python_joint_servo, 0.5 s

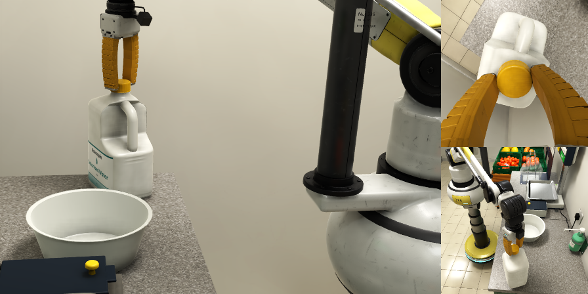R joints -37 65 105 0 90 168, 649 465 263, 0 0 -100, -75 66 0, 44. Torso joints 330. Camera -914 561 671, 92 -20 -33, -20 -98 5
arm.servo_j([-0.644, 1.142, 1.837, 0.000, 1.568, 2.936])
arm.gripper.move(0.044)
torso.move(0.330)

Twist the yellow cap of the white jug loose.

arm.servo_j([-0.644, 1.162, 1.842, 0.002, 1.569, 2.525])
arm.gripper.move(0.033)
